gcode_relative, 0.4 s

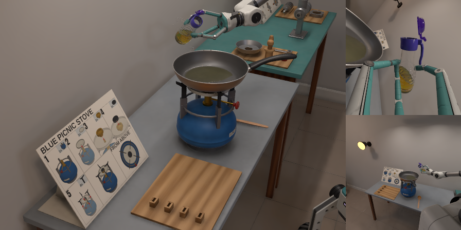R 813 -395 397, 98 17 -7, 19 -93 33, 37, tips 0 -16 196, 7 39 198, -8 -17 190. Base. Camera 1377 1233 1089, -25 -81 -53, -96 28 1

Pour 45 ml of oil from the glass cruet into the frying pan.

G91 G1 X-5.4 Y-29.8 Z-44.6 A14.3 B3.1 C-9.7 S22.4
